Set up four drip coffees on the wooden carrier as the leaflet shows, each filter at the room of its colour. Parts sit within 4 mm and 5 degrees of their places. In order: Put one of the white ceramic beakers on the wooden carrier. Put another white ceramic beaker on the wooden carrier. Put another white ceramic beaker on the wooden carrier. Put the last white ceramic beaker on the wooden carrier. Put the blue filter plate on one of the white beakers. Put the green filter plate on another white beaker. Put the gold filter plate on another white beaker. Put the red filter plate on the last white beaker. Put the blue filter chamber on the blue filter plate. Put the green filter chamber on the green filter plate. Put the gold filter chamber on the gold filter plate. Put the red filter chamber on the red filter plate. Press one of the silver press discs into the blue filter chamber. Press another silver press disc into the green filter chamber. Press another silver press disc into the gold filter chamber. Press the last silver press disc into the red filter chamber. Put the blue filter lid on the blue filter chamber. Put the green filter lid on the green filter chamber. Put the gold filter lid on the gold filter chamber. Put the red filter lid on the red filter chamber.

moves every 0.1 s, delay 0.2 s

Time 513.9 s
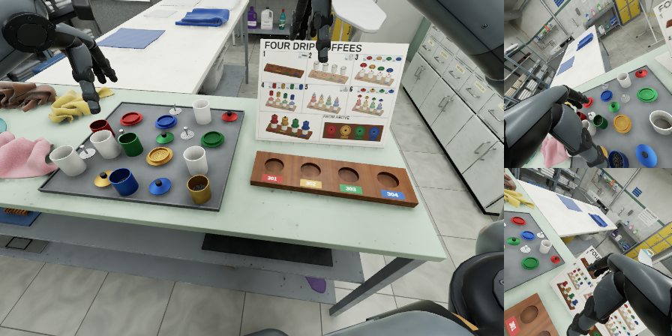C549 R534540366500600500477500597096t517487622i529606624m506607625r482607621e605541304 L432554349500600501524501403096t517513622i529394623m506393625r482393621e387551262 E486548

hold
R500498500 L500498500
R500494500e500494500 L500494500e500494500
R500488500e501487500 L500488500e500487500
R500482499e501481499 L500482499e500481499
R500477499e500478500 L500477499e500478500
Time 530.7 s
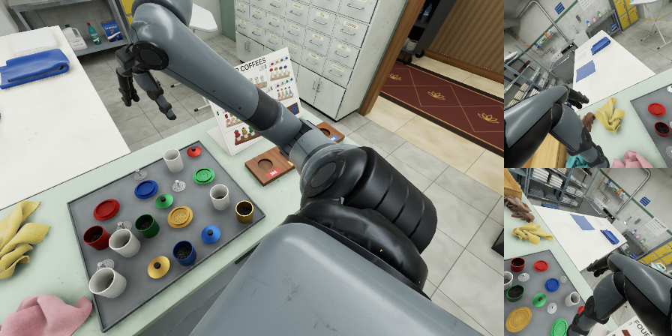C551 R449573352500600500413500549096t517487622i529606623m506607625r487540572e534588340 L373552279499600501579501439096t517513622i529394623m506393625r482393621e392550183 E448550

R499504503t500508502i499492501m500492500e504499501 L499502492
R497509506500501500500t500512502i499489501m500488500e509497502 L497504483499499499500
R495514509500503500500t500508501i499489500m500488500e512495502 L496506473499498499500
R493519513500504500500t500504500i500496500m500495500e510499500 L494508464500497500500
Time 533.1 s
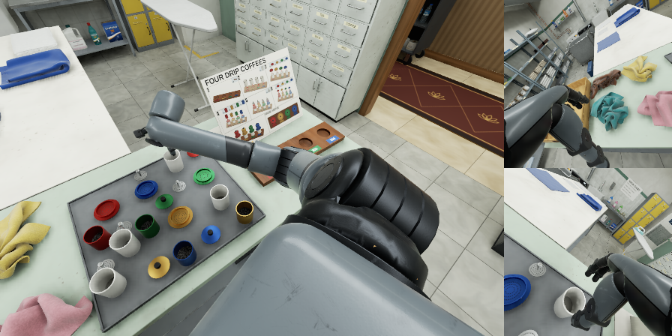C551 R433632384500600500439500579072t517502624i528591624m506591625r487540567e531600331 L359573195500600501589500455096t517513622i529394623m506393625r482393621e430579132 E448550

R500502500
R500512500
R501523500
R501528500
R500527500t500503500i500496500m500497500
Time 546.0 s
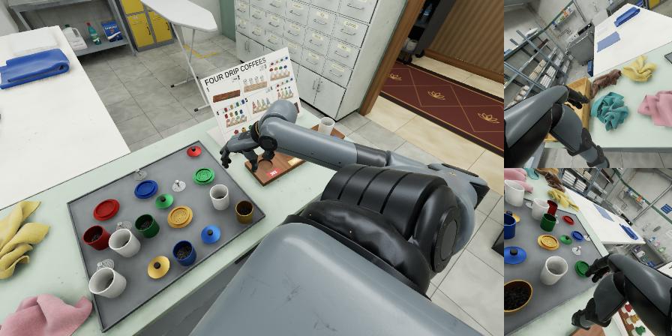C551 R494632358501600500404501527070t516503623i527590625m506590625r487540567e594585305 L359573195500600500589500455096t517513622i529394623m506393625r482393621e430578131 E448550

R474508479500492500500
R486509489
R496509497499499501500
R500506500
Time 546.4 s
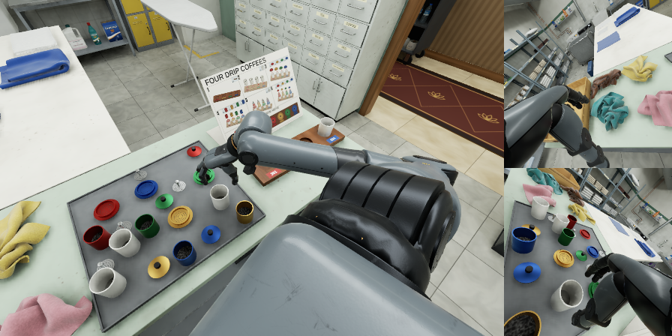C551 R480635347501600501401501511070t516503623i527590625m506590625r487540567e588587312 L359573195500600500589500455096t517513622i529394623m506393625r482393621e430578132 E448550

hold
hold
R500500500
hold
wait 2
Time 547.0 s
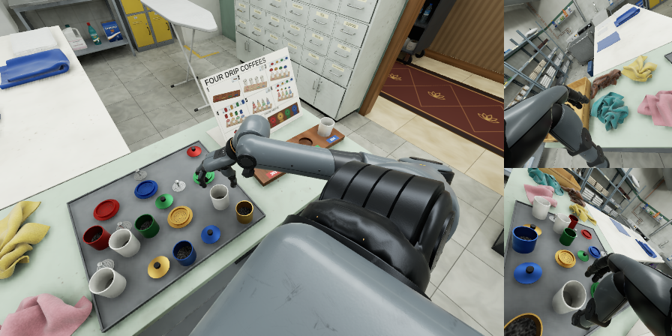C551 R480638347500600500401500510070t516503623i527590625m506590625r487540567e587589312 L359573195500600500589500455096t517513622i529394623m506393625r482393621e430578132 E448550

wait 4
R500501494
R499503489
R499508492
R500514498
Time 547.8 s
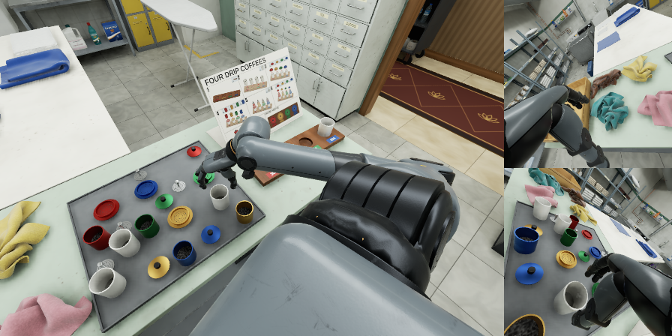C551 R480638345500600500401500510070t516503623i527590625m506590625r487540567e587589312 L359573195500600500589500455096t517513622i529394623m506393625r482393621e430578131 E448550

R500517500
R500516500t500503500i500498500m500497500
R500514500t500506500i500496500m500495500
R500511500i500496500
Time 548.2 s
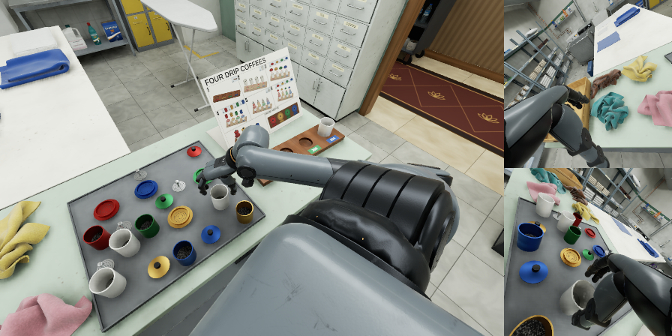C551 R480644344500600500401500510070t516504623i527590625m506590625r487540567e587591310 L359573195500600500589500455096t517513622i529394623m506393625r482393621e430578132 E448550

R500507500i500496500m500496500
R500504500t500503500i500499500m500498500
Rt501508500i500497500m500496499r500500498
Rt500501500i500499500m500499500r500500499
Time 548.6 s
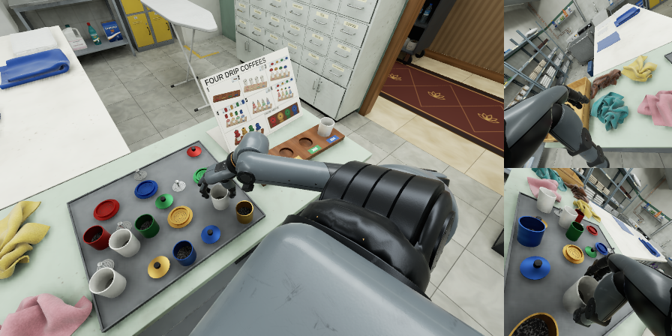C551 R480648344500600500401500510059t516509623i527585625m506584625r487540567e586592309 L359573195500600500589500455096t517513622i529394623m506393625r482393621e430578132 E448550

Ri500498500m500498500r500500501
Ri500495500m500495500r500500501
hold
Ri500495500m500495500
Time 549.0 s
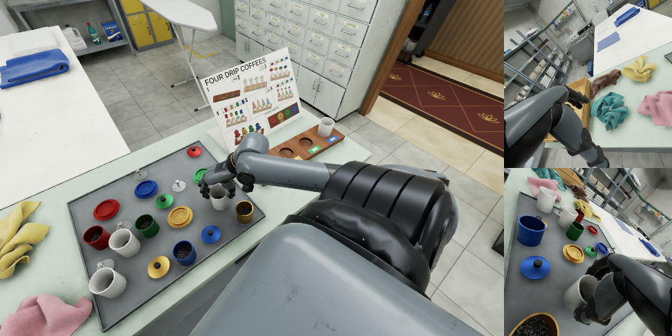C551 R480648344500600500401500510055t517511623i527583625m506582625r487540567e586592309 L359573195500600500589500455096t517513622i529394623m506393625r482393621e430578132 E448550

Ri500495500m500501500
Rt500504500i500499500m500499500
Rt501510500i500498500m500497499r500500498
Rt501515499i500496499m500494499r500500497
Rt501514499i500494499m500494499r500500497
Rt501514499i499492499m500492499r500500497
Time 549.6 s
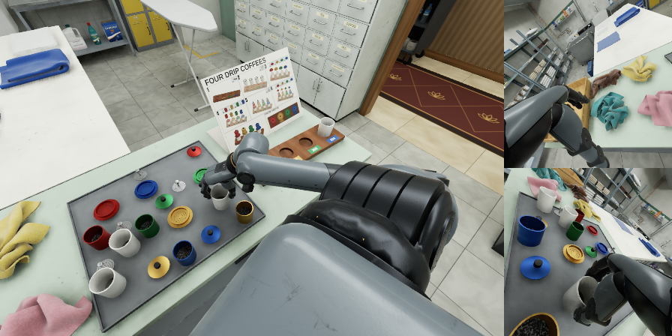C551 R480648344500600500401500510052t516511624i526579625m506579625r487540566e586592309 L359573195500600500589500455096t517513622i529394623m506393625r482393621e430578132 E448550

Rr500500497
Rr500500497
Rm500493498r500500497
R500499500
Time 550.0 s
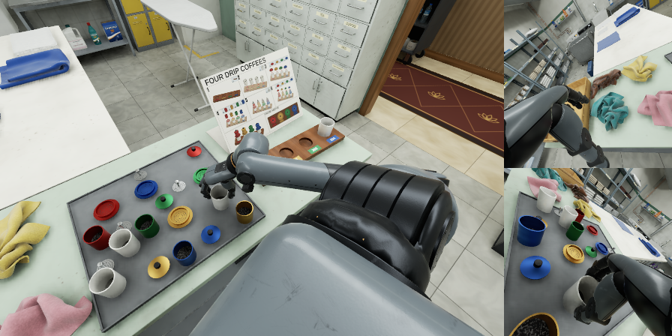C551 R480648344500600500401500510050t517512624i526579625m506578625r487540562e586592309 L359573195500600500589500455096t517513622i529394623m506393625r482393621e430578132 E448550

R500496500r500501497
R501492501
R506488505500501500500
R513486511500503500500r500501499
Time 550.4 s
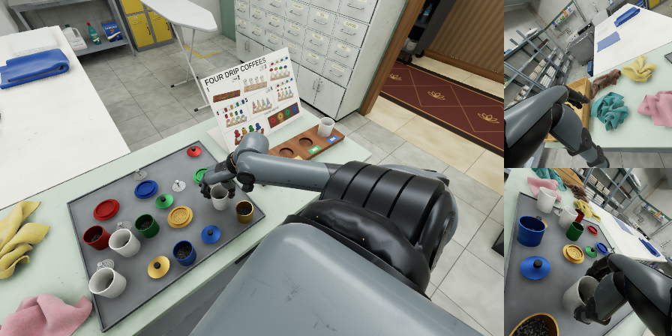C551 R480648344500600500401500510050t517512624i526579625m506577624r487541559e586592309 L359573195500600500589500455096t517513622i529394623m506393625r482393621e430578131 E448550

R522487518500506500500
R529488524500508500500
R535489530500511500500
R539490533500514499500
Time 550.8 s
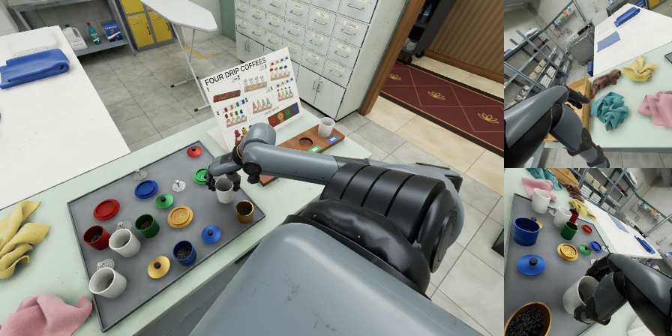C551 R485642348500600500401500515050t517512624i526579625m506577624r487542557e590588308 L359573195500600500589500455096t517513622i529394623m506393625r482393621e430578132 E448550

R539491533500516499500
R539491533500517500500
R538492532500518500500
R536493531500518499500
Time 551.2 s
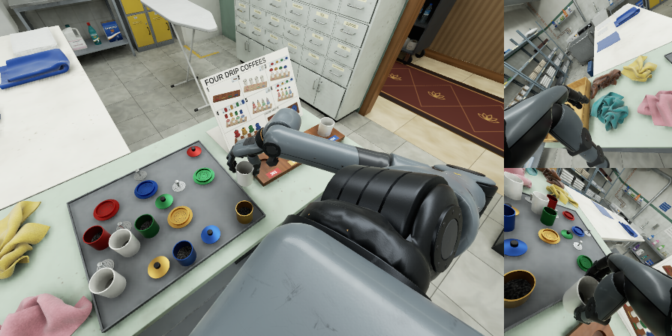C551 R501638362500600500406500535050t517512624i526578625m506577624r487542557e596584302 L359573195500600500589500455096t517513622i529394623m506393625r482393621e430578132 E448550

R535494530500517499500
R535495530500517499500
R535496530501518499500
R535496530501518500500
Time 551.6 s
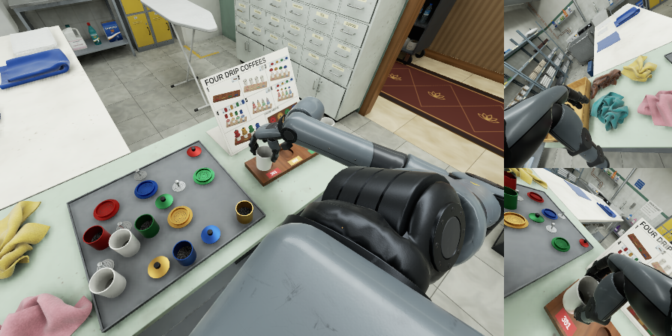C551 R517635376500600499419500558050t517512624i526578625m506577624r487542557e598584297 L359573195500600500589500455096t517513622i529394623m506393625r482393621e430578132 E448550

R535496530500517500500
R536497531500517500500
R538497533500517500500
R539498534500517499500
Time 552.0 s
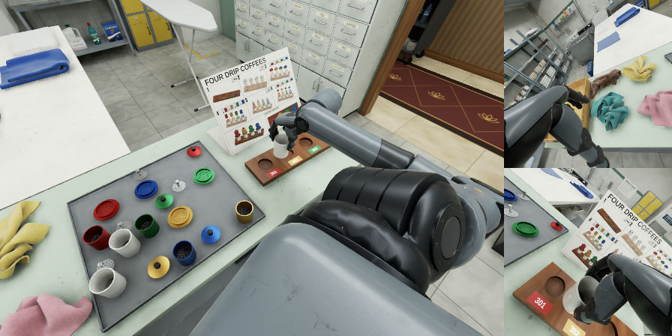C551 R533633390500600500437500578050t517512624i526578625m506577624r487542557e598585296 L359573195500600500589500455096t517513622i529394623m506393625r482393621e430578132 E448550

R539499534501515499500
R539501533501513500500
R532505528500510500500
R523509521500507499500
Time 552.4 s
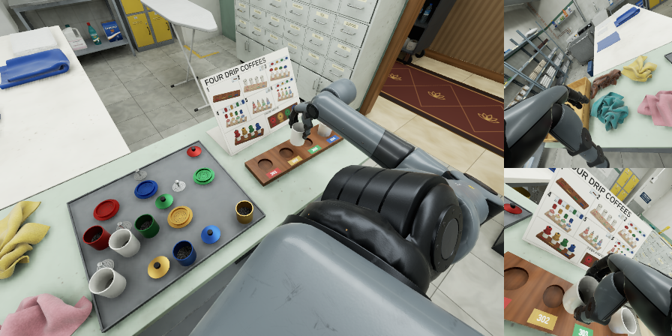C551 R550632404500600500458500591050t517512624i526578625m506577624r487542557e596586300 L359573195500600500589500455096t517513622i529394623m506393625r482393621e430579131 E448550

R512512511
R504513503
R500511499
R499507499
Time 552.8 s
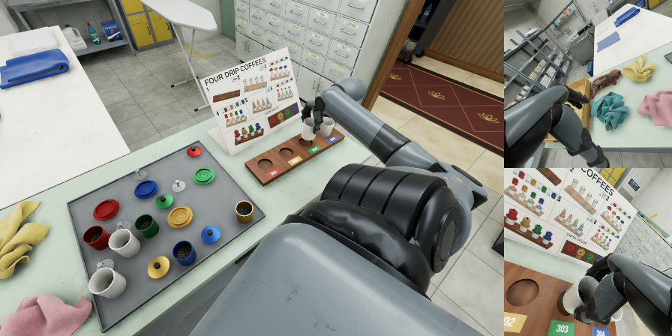C551 R560636414500600499469501595050t517512624i526578625m506577624r487542557e593586305 L359573195500600500589500455096t517513622i529394623m506393625r482393621e430578131 E448550

hold
R500501500
R500500500
hold
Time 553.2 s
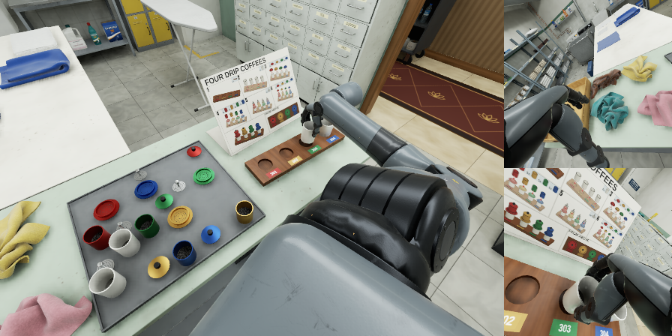C551 R561639414500600500469500595050t517512624i526578625m506577624r487542557e592587305 L359573195500600500589500455096t517513622i529394623m506393625r482393621e430578132 E448550

hold
hold
R498504500
R497508501
R498508501
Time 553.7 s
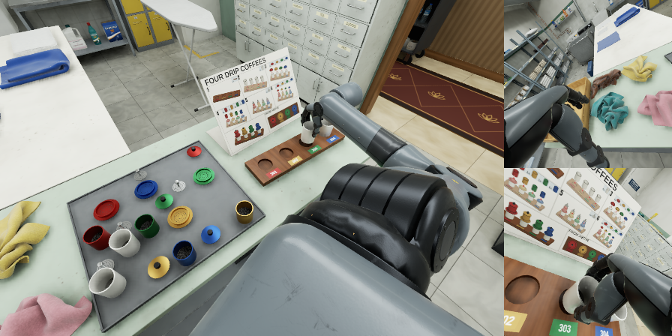C551 R560640414500600500469500595050t517512624i526578625m506577624r487542557e592587305 L359573195500600500589500455096t517513622i529394623m506393625r482393621e430578132 E448550

R500506500
R500507499
R500508500
R500507500
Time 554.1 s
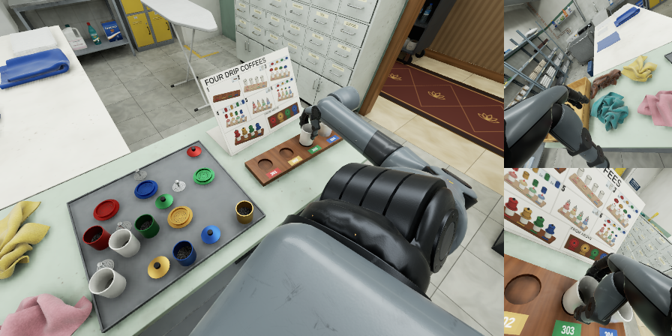C551 R560643414500600500469500595050t517512624i526578625m506577624r487542557e591589305 L359573195500600500589500455096t517513622i529394623m506393625r482393621e430578131 E448550

R500505500t500515498m500494499r500501499
R500503500
hold
hold
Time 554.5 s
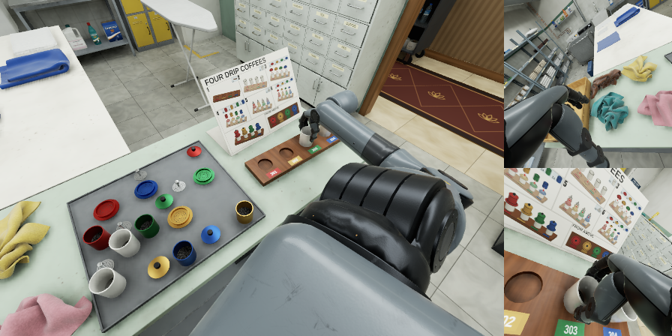C551 R560646414500600500469500595050t516512624i526579625m506578625r486543557e590590305 L359573195500600500589500455096t517513622i529394623m506393625r482393621e430578131 E448550

hold
Rt501507500i500497500m500496500
Rt501500500i500499500m500499500
R500499500t500499500i500501500m500501500
Rt500499500i500502500m500502500
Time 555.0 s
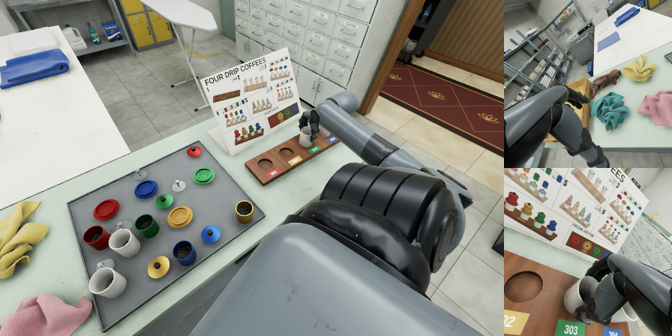C551 R560646414500600500469500595050t516512624i526579625m506578625r486543556e590590305 L359573195500600500589500455096t517513622i529394623m506393625r482393621e430578131 E448550

Rt500499500i500503500m500503500
Rt500498500i500503500m500503500
Rt500496500i500504500m500505500r500498504
Rt500498500r500497506
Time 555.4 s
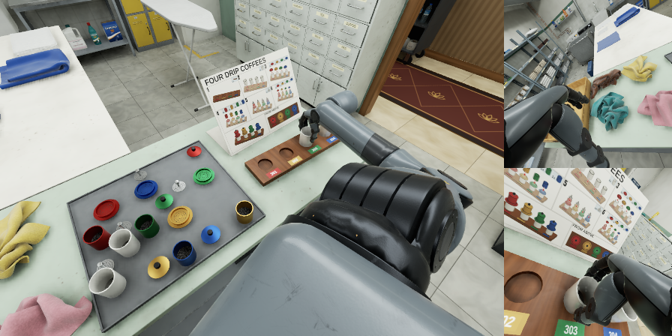C551 R560646414500600500469500595055t516510624i527581625m506580625r486543556e590590305 L359573195500600500589500455096t517513622i529394623m506393625r482393621e430578132 E448550

R500499500t501500500r500498507
R500494500r500499506
R500488499t501498500i500503500m500503500r500500504
R500480499t500496500i500505500m500505500r500500503e507490499
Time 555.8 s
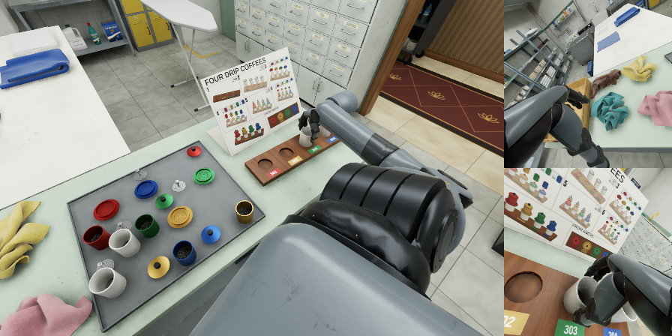C551 R560646414500600500469500595061t516507624i527585625m506585625r487540562e590590305 L359573195500600500589500455096t517513622i529394623m506393625r482393621e430578132 E448550

R498474498
R487474490
R475477481500499500500
R466484474500498500500
